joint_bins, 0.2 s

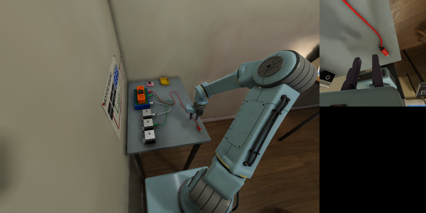R joints 54 38 45 119 -49 54 -165, 444 -135 67, -13 5 -99, -25 -97 -2, 26. Torso joints 519. Base. Camera 19 171 658, 68 -12 -72, -18 -98 0

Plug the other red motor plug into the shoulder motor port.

149 129 136 144 107 121 118 94 128 128 128 128
